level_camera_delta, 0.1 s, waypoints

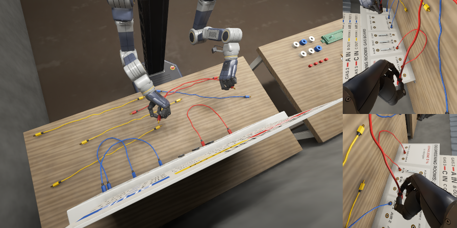R 7 706 198, -7 66 -75, 100 4 -6, 3, tips 18 34 107, 19 58 109, 7 45 62, -10 44 55, -22 42 51. L 370 707 376, 61 65 -46, 62 -3 78, 2, tips 19 -34 107, 19 -58 108, 7 -45 63, -10 -44 56, -23 -42 51. Base. Camera 868, 8 95 30, 100 -9 0

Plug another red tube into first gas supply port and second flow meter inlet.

R582539469499468497498t503523485i505478484m500500500r500500499l500500500 L520540428498534501498t503473481i505524480m500500500r500500500l500500500 B500500500
